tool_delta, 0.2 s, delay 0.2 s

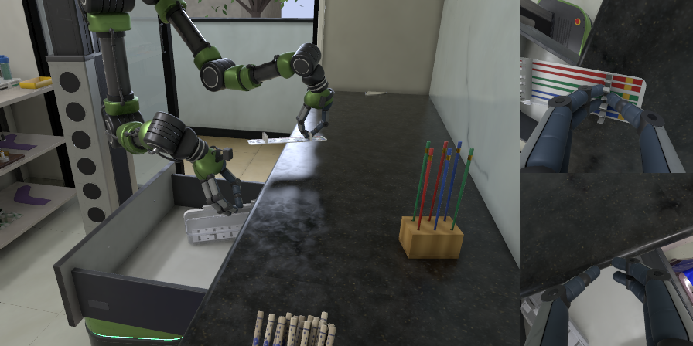R -67 479 858, 50 82 -29, -49 0 -87, 17, tips 0 -17 146, 12 16 146, -12 16 146. L 154 431 1243, -21 98 4, 96 20 18, 2, tips 0 8 144, 12 -11 146, -12 -11 146. Base. Camera 727, 0 42 91, 100 1 0

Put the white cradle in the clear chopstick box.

R500500500500500500501t500499500i500500500m500500500 L489392531560491488498t500482491i500521489m500519491 B500500500
